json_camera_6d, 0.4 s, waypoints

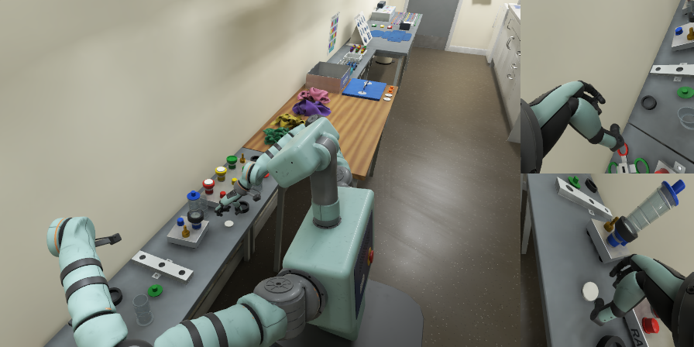R -121 163 1406, -2 83 56, -98 9 -17, 30, tips 13 10 91, 13 69 91, 5 37 62. L -427 225 888, -2 83 55, 64 43 -63, 29, tips 13 -11 91, 13 -68 92, 5 -36 62. Base. Camera 1764, 2 -83 -56
{"right": {"position": [-0.121, 0.163, 1.406], "rotation": [0.194, 0.555, -0.809, -0.981, 0.094, -0.171], "gripper": 0.030, "thumb": [0.013, 0.010, 0.091], "index": [0.013, 0.069, 0.091], "middle": [0.005, 0.037, 0.062]}, "left": {"position": [-0.427, 0.225, 0.888], "rotation": [0.765, -0.346, 0.543, 0.644, 0.434, -0.630], "gripper": 0.029, "thumb": [0.013, -0.011, 0.091], "index": [0.013, -0.068, 0.092], "middle": [0.005, -0.036, 0.062]}, "base": [0.000, 0.000, 0.000]}

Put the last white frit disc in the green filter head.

{"right": {"position": [-0.122, 0.200, 1.431], "rotation": [0.200, 0.546, -0.813, -0.980, 0.102, -0.173], "gripper": 0.031, "thumb": [0.013, 0.011, 0.091], "index": [0.013, 0.067, 0.091], "middle": [0.005, 0.037, 0.062]}, "left": {"position": [-0.427, 0.225, 0.888], "rotation": [0.765, -0.346, 0.544, 0.644, 0.434, -0.630], "gripper": 0.029, "thumb": [0.013, -0.010, 0.091], "index": [0.013, -0.068, 0.092], "middle": [0.005, -0.036, 0.062]}, "base": [0.000, 0.000, 0.000]}
